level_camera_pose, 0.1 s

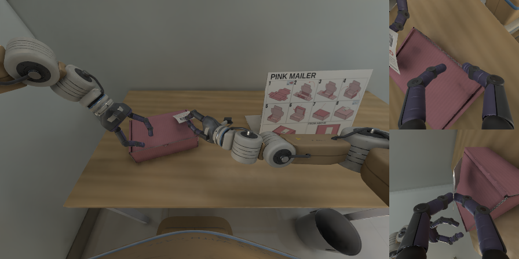R -23 354 351, -65 30 70, 14 95 -27, 0, tips 0 -7 145, 0 4 146. L -172 373 280, 55 83 -9, -50 23 -84, 29, tips 0 23 146, 0 -22 147. Base. Head 0 49. Camera 504, 0 76 65, 100 0 0
R494588338435530570514595473000t500500500i500500500 L457593320555583491450523416029t500500500i500500500 B500500500 E500500

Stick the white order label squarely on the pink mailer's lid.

R479587339441532574512594469000t500514493i500479488 L459593331566575503484518403029t500501500i500499501
